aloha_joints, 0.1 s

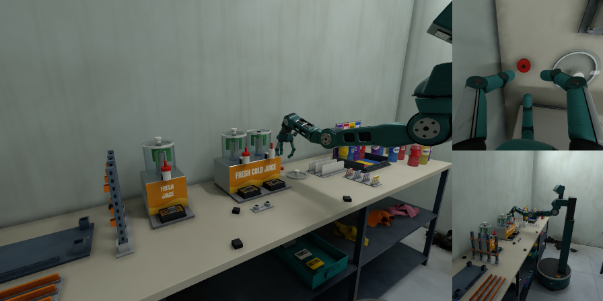R joints 2 70 41 -17 -69 -154, 754 -53 100, 10 -1 -100, -89 45 -9, 52, tips 0 -34 153, 30 17 153, -29 17 153. Torso joints 491. Base. Camera -160 854 452, 85 -47 -24, -49 -87 -4
[0.032, 1.221, 0.721, -0.302, -1.211, -2.689, 0.35, 0.000, -0.034, 0.153, 0.030, 0.017, 0.153, -0.029, 0.017, 0.153, 0.491, 0.000, 0.000, 0.000]

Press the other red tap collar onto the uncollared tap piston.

[0.034, 1.184, 0.628, -0.319, -1.039, -2.654, 0.35, 0.000, -0.034, 0.153, 0.030, 0.017, 0.153, -0.030, 0.017, 0.153, 0.491, 0.000, 0.000, 0.000]
